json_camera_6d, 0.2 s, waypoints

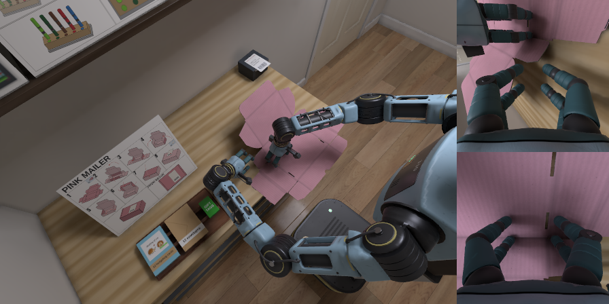R 216 19 1043, 10 45 89, -67 69 -27, 63, tips 19 -40 131, 19 39 131, -19 40 131, -19 -40 131. L 72 37 981, 52 -22 82, -38 80 46, 27, tips 19 22 131, 19 -22 131, -19 -22 131, -19 22 131. Base. Camera 1774, -8 -45 -89
{"right": {"position": [0.216, 0.019, 1.043], "rotation": [0.732, 0.572, -0.370, -0.674, 0.686, -0.274], "gripper": 0.063, "thumb": [0.019, -0.040, 0.131], "index": [0.019, 0.039, 0.131], "middle": [-0.019, 0.040, 0.131], "ring": [-0.019, -0.040, 0.131]}, "left": {"position": [0.072, 0.037, 0.981], "rotation": [0.763, 0.556, -0.331, -0.384, 0.800, 0.460], "gripper": 0.027, "thumb": [0.019, 0.022, 0.131], "index": [0.019, -0.022, 0.131], "middle": [-0.019, -0.022, 0.131], "ring": [-0.019, 0.022, 0.131]}, "base": [0.000, 0.000, 0.000]}

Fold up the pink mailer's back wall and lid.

{"right": {"position": [0.210, 0.010, 1.049], "rotation": [0.700, 0.608, -0.375, -0.709, 0.654, -0.262], "gripper": 0.064, "thumb": [0.019, -0.040, 0.131], "index": [0.019, 0.039, 0.131], "middle": [-0.019, 0.040, 0.131], "ring": [-0.019, -0.039, 0.131]}, "left": {"position": [0.072, 0.037, 0.981], "rotation": [0.762, 0.556, -0.331, -0.384, 0.801, 0.460], "gripper": 0.028, "thumb": [0.019, 0.022, 0.131], "index": [0.019, -0.022, 0.131], "middle": [-0.019, -0.022, 0.131], "ring": [-0.019, 0.022, 0.131]}, "base": [0.000, 0.000, 0.000]}
